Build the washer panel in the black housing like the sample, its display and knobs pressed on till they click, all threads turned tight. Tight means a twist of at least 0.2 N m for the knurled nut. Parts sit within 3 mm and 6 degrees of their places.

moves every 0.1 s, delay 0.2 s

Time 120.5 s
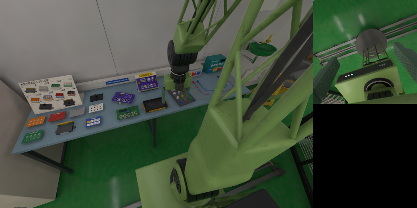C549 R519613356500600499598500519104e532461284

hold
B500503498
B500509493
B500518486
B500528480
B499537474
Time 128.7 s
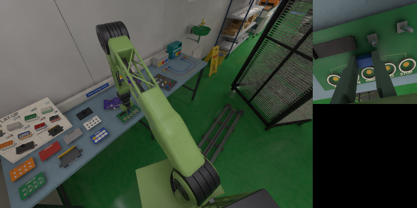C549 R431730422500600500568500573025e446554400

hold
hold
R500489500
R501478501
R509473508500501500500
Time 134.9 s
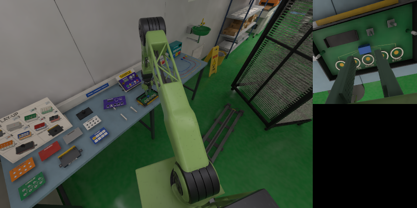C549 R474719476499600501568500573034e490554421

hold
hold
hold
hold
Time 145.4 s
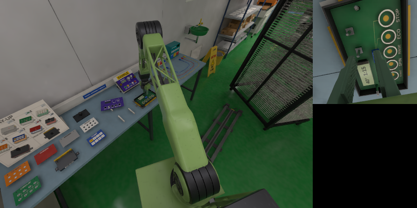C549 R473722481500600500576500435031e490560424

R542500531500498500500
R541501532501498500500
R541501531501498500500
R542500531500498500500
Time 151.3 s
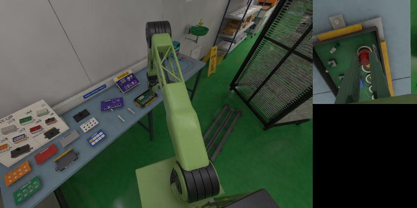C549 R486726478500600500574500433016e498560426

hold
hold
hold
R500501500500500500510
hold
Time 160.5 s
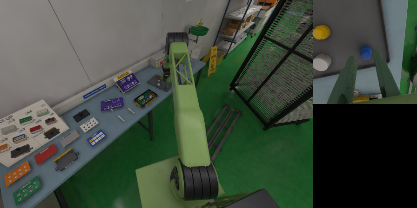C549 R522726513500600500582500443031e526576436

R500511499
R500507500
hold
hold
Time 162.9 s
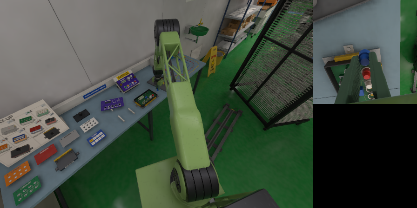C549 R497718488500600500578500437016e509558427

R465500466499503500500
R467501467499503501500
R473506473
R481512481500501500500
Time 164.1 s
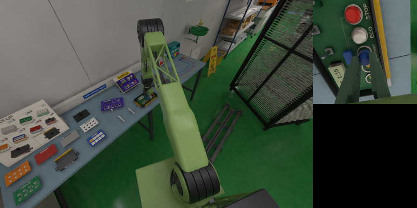C549 R475725466500600500574500433016e488556421

R501508502
hold
hold
R500502500500500500510
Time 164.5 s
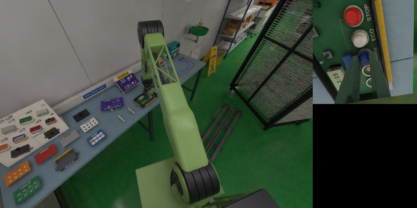C549 R475728466500600500574500433016e488558423

hold
hold
hold
R500499501
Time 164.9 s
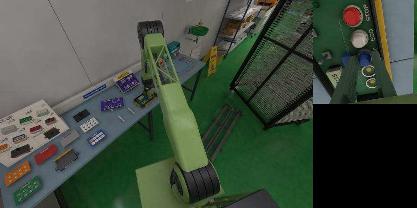C549 R475728466500600500574500433027e488558423

R502490503
R505482508500500500504
R513483521500499500500
R521491535500498500500
R526497541500498500500
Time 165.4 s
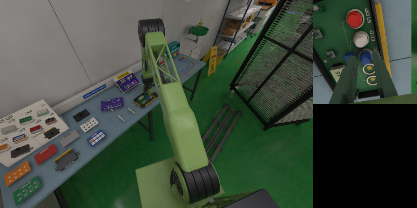C549 R476724468500600500574500433030e490556422

R527499542500498500500
R526500542500497500500
R526501543500497500500
R526500543
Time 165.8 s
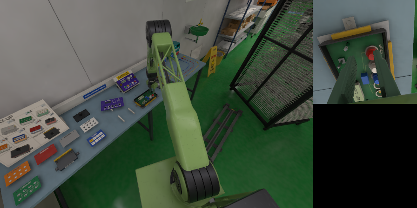C549 R486722485500600500576500435030e500559426

R527500543501498500500
R527500543501497499500
R527500542500497499500
R526500543500498500500
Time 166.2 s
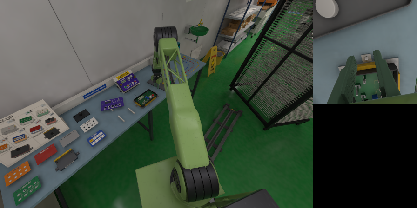C549 R498722504500600500578500438030e509568432

R526501542501498500500
R525500541501498500500
R522502537501498500500
R515509524
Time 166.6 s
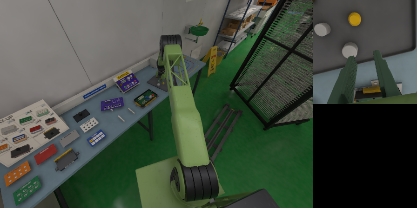C549 R510722523500600500581500441030e518581437

R506514511
R502510503
hold
hold
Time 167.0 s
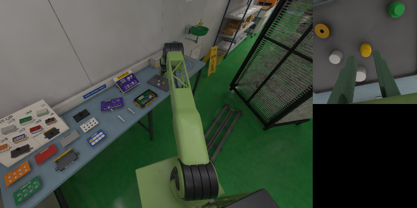C549 R516725534500600500582500443030e523593441

hold
R499506499
R500511498
R500514499
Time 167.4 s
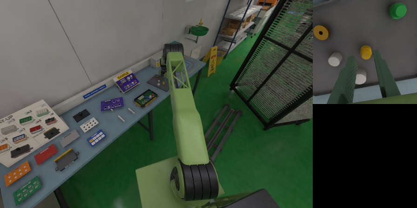C549 R517726534500600500582500443030e523594441

R500511500
R500506500
hold
hold
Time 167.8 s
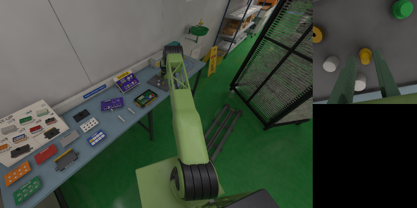C549 R517731534500600500582500443030e523597442

R500500500500500500482
hold
hold
hold
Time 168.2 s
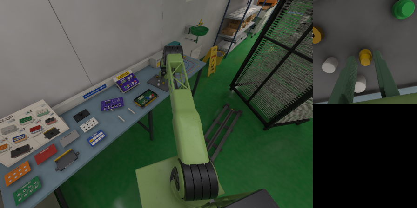C549 R517731534500600500582500443026e523597442

hold
hold
R500500500500500500495
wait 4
R500489500
R499477498
R494469490
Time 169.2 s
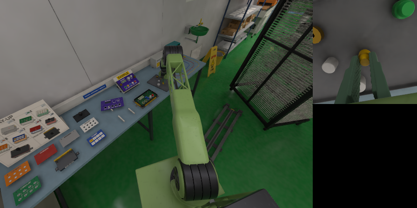C549 R517731534500600500582500443017e523597442

R487471480499501500500
R480481470
R476493462500502500500
R473500459
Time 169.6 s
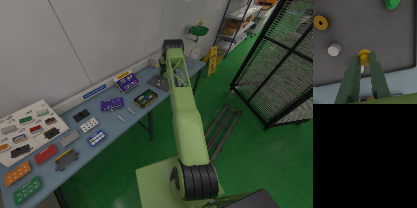C549 R514720529500600500581500442017e521584439

R473499458499502500500
R473499458499502500500
R473500459499502500500
R473500459499502500500
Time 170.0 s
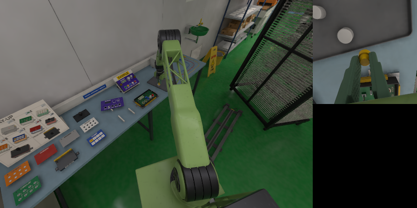C549 R502718512500600501580500440017e513570433

R473500459500502500500
R473500458500502500500
R473500459499502500500
R473500459499502501500
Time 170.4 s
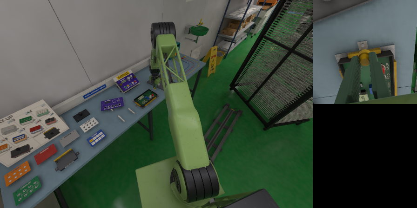C549 R490718493500600501578500437017e503560427

R474500459500502501500
R474499459500502500500
R475501461499502500500
R479507468499502500500
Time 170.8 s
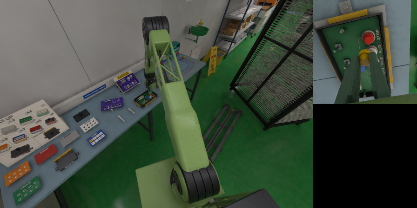C549 R479718475500600501576501435017e493553421

R485512478
R492516489
R498517496
R500512500
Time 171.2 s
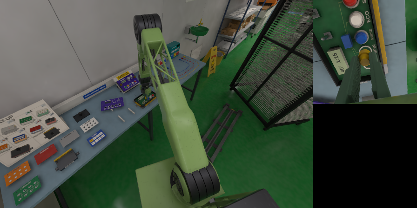C549 R470721461500600500574500433017e484551417

hold
hold
hold
R500506500
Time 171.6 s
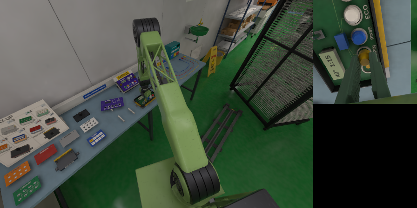C549 R469726460500600500574500433017e483555419

R500510501
R499508501
hold
R500501500
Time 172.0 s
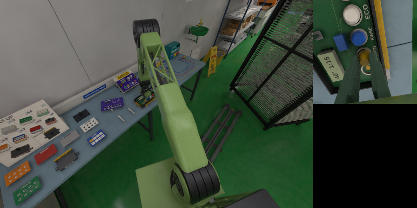C549 R469727460500600500574500433017e483556420

hold
R500501500500500500510
hold
hold
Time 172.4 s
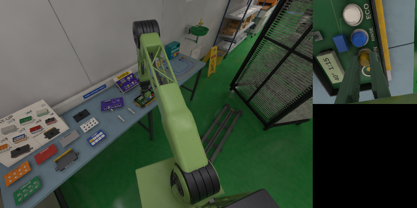C549 R469728460500600500574500433017e483557420

hold
R500498501
R502489503
R506481507500500500504
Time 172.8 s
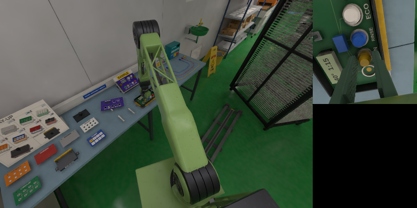C549 R469729460500600500574500433027e483557420

R517483518
R528490530500499500500
R534497536500498500500
R534499537500498500500
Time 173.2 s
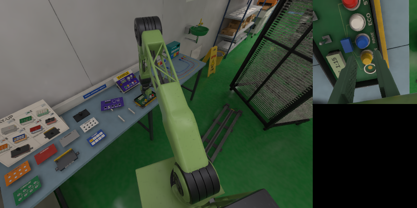C549 R472722464500600500574500433031e487553420

R534499538500498500500
R535500538500498500500
R535500537
R534501537501498500500
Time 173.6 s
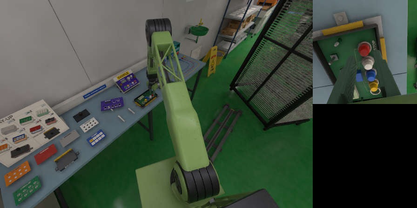C549 R487721480500600500576500435031e500557425

R534500538501498500500
R535500538500498500500
R534501538
R534500537501498499500
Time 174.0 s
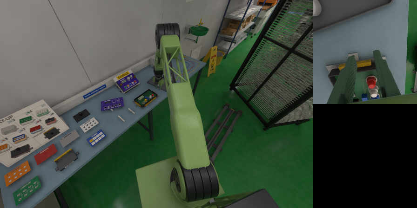C549 R504721499500600500578500438031e515566432

R534500537501498499500
R534500538501498500500
R535501537
R534500537500498500500
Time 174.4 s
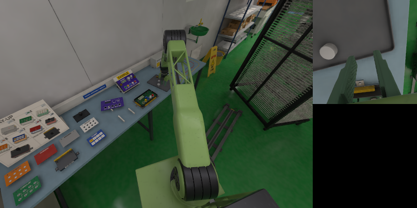C549 R518721514500600500580500440031e523573435

R532500536
R529502533501499500500
R520508521501499500500
R509514510
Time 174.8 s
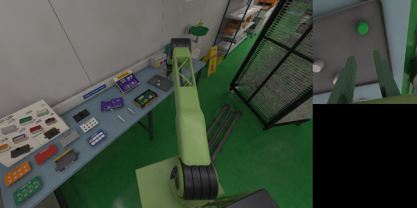C549 R533722530500600499581500442031e533586440

R502511504
hold
hold
hold
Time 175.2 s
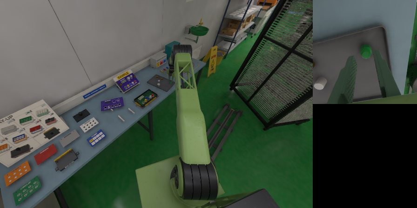C549 R538726536500600500582500443031e537596442

R500506499
R500511499
R500513499
R500510500
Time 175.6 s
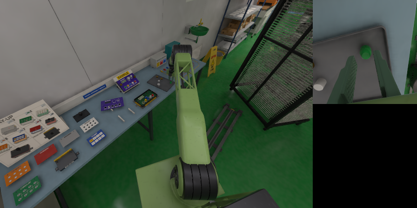C549 R539727536500600500582500443031e537596442

R500506500
hold
hold
R500499500500500500482
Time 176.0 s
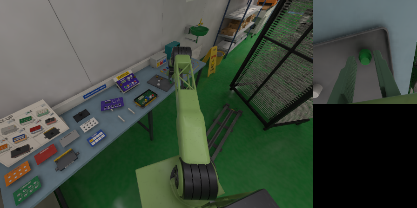C549 R539731536500600500582500443031e537599443

R500500500
hold
hold
hold
hold
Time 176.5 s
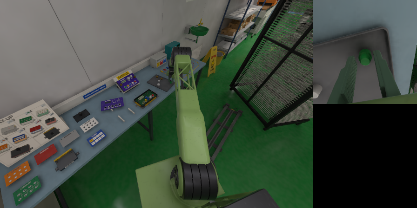C549 R539731536500600500582500443030e537599443

hold
hold
R500500500500500500495
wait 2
R500489500
R499477498
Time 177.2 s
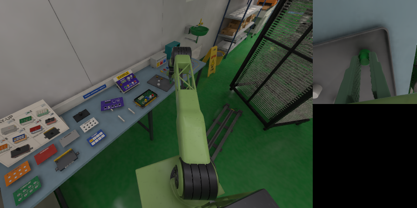C549 R539731536500600500582500443016e537599443

R492469491
R484470482500501500500
R474481472
R468493466500501500500
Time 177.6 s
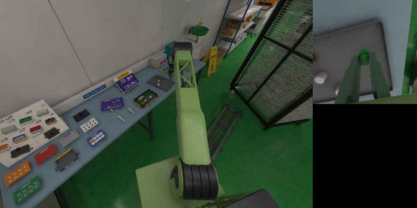C549 R536721533500600500582500442016e536591441

R466501464499502500500
R466500463499502500500
R467500463
R466500463500502500500
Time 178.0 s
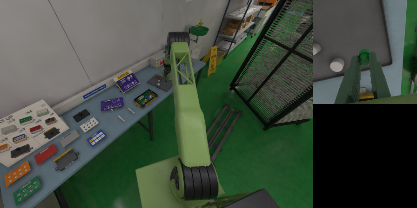C549 R522718518500600500580500440016e527575436

R466500463
R466500463499501500500
R467500464499502500500
R466500464
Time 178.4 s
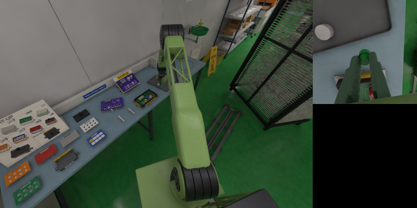C549 R507718502500600501579500439016e517564431

R466499463500502500500
R466499463
R466501463499501500500
R467500464499502500500
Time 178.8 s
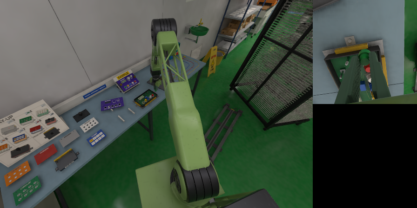C549 R492718485500600501577500436016e505557426

R467500464
R466500463500502501500
R466500463
R468500465499501500500
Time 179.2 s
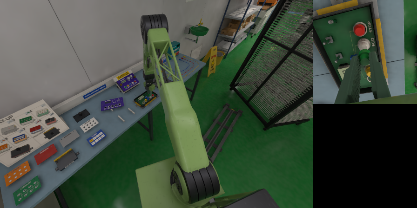C549 R475718467500600501575500434016e490550419

R474506472499501500500
R481513480500501500500
R491517489
R497517497
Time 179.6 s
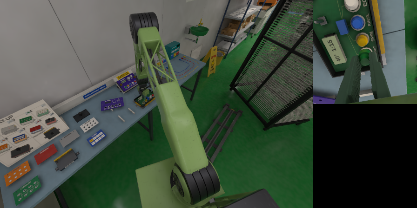C549 R465720455500600500574500433016e481549415

R500511501
R500504500
hold
hold
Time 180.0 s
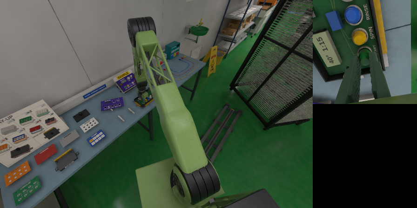C549 R463726453500600500574500433016e478553416

R500506501
R500510501
R500507501
hold
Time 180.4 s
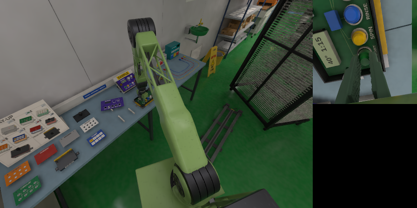C549 R463728453500600500574500433017e477555417

hold
R500501500500500500510
hold
hold
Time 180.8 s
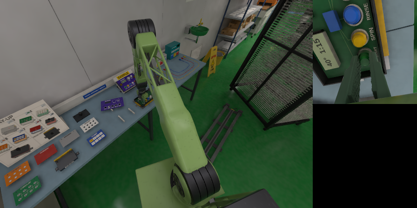C549 R463728454500600500574500433017e477556417

R500500500
R498494500
R496484499499499501500
R487481497497495503530
